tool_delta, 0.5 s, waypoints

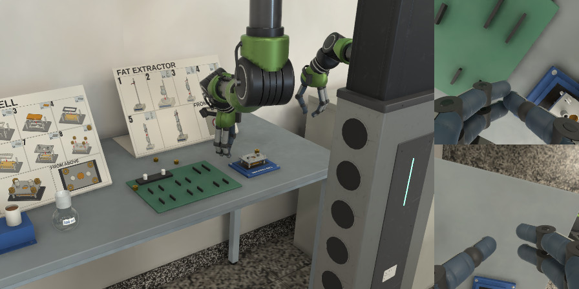R 328 539 1529, 0 100 0, 80 0 -59, 20, tips 0 -19 146, 12 18 146, -12 18 146. L 41 599 1311, 0 100 0, 44 0 90, 0, tips 0 5 144, 12 -5 146, -12 -5 146. Base. Camera 681, 1 40 92, 100 -2 0

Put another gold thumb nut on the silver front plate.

R500500500500500500501t500500500i500501500m500500500 L621364500500500524520t500514501i500487501m500486500 B500500500
